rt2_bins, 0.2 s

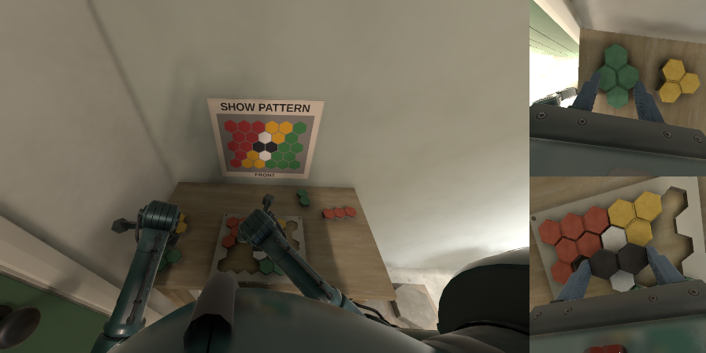R 408 -66 63, 39 -10 -91, -25 -97 0, 81. L 422 234 68, 15 39 -91, 93 -36 0, 50. Base. Head -11 44. Camera 110 -16 606, 71 -14 -69, -20 -98 0

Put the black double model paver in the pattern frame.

0 127 128 128 128 128 128 91 132 149 124 128 128 154 140 128 128 128 128 128
